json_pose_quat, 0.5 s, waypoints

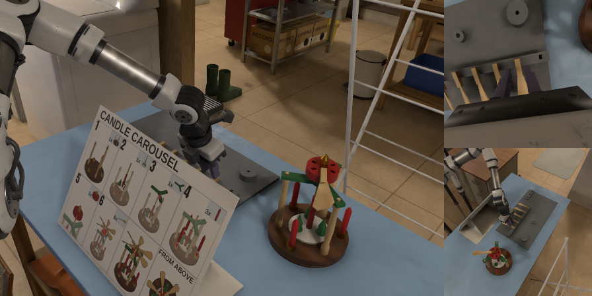R 750 92 88, 34 1 -94, 3 -100 0, 28. Base. Camera 199 -473 685, 60 57 -56, 71 -70 5
{"arm": {"position": [0.750, 0.092, 0.088], "rotation": [0.004, -0.985, -0.015, -0.172], "gripper": 0.028}, "base": [0.000, 0.000, 0.000]}

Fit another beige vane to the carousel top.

{"arm": {"position": [0.752, 0.091, 0.055], "rotation": [0.003, -0.985, -0.010, -0.172]}}
